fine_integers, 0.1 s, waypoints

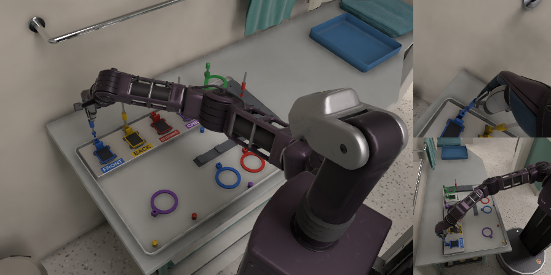R 705 -119 903, 5 13 -99, 94 -33 0, 0, tips 12 33 104, 13 47 105, 5 36 59, -8 35 52, -18 33 48. Base. Camera 49 306 1684, 35 -55 -76, -80 -60 7
70486,-11865,90301,-24939,-17690,-1763,0,1223,3268,10446,1347,4735,10499,538,3647,5908,-809,3451,5235,-1817,3288,4765,0,0,0

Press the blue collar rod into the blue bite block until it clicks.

70474,-11873,90296,-24886,-17734,-1777,7,1254,3523,10434,1338,4550,10453,533,3640,5889,-816,3366,5367,-1799,3288,4759,13,32,-8
